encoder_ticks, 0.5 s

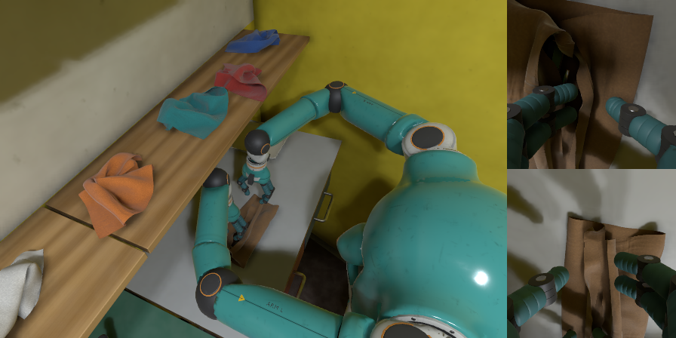R joints 85 59 -68 107 80 -84 -114, 489 -167 884, 10 1 -99, -99 0 -10, 40, tips 0 -29 146, 12 28 147, -12 28 146. L joints 91 20 -66 68 -103 92 64, 513 -31 843, -6 0 -100, 100 0 -6, 25, tips 0 21 145, 12 -20 146, -12 -21 147. Torso joints 452. Base. Camera 173 393 1659, 34 -61 -71, -91 -42 -7
3018,2723,1279,3260,2959,1089,751,40,0,-29,146,12,28,147,-12,28,146,3079,2279,1301,2817,879,3093,2778,25,0,21,145,12,-20,146,-12,-21,147,452,0,0,2048

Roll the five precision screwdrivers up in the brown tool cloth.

3018,2722,1279,3260,2959,1089,751,40,0,-29,145,12,28,147,-12,28,146,3079,2280,1301,2818,879,3093,2779,12,0,15,146,12,-14,147,-12,-14,147,452,0,0,2048
